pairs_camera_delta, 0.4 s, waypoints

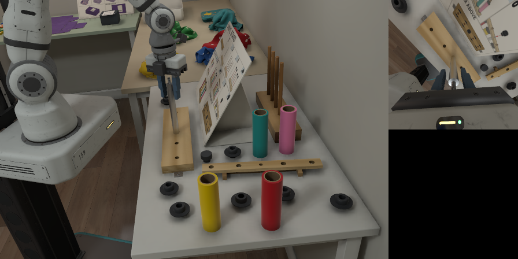R -71 -107 1056, 9 85 52, 87 18 -45, 36. Camera 623, -9 -85 -53

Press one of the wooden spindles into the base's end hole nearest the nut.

position x=-3 y=-22 z=-14 rotation rx=+0.0 ry=+0.0 rz=-0.1
